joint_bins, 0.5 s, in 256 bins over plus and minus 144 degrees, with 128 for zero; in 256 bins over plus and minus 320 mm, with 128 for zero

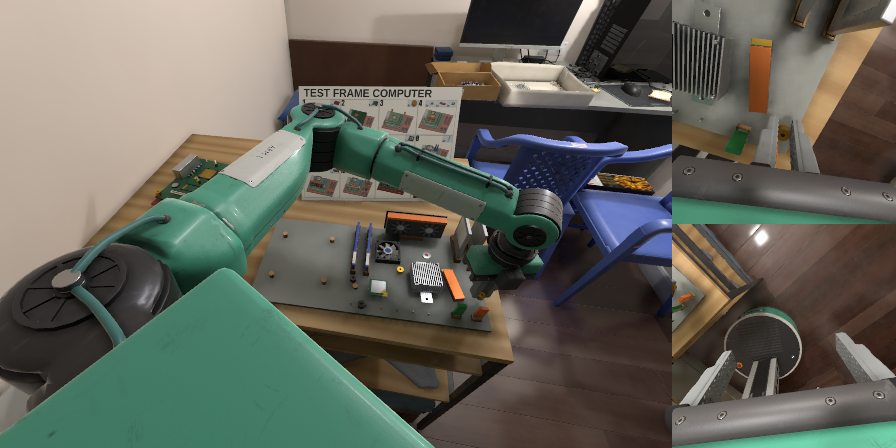R joints 113 56 -91 124 -69 98 -111, 442 -238 283, 0 0 -100, 0 -100 0, 110. L joints 83 22 -94 101 83 -85 122, 534 20 52, -1 0 -100, 67 -74 -1, 14. Torso joints 606. Base. Head 40 47. Camera 116 49 576, 52 44 -73, 64 -77 0

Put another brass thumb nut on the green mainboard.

128 128 128 128 128 128 128 255 130 142 129 137 130 127 123 0 128 128 128 128 128 128
